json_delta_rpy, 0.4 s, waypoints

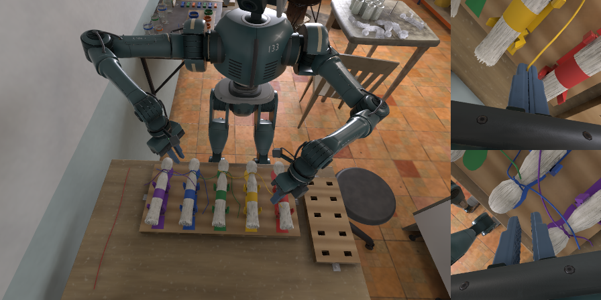R 432 -251 119, 14 28 -95, 84 -54 -3, 14. L 572 69 117, 21 -33 -92, -45 80 -39, 0. Base. Camera 838 -95 771, -56 1 -83, -2 100 2

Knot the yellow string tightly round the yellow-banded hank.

{"right": {"position": {"x": -15.8, "y": -71.1, "z": -9.0}, "rotation": {"roll": -1.4, "pitch": 0.6, "yaw": -17.3}}, "left": {"position": {"x": 7.4, "y": -4.6, "z": -1.1}, "rotation": {"roll": 0.1, "pitch": -0.9, "yaw": 1.0}}}
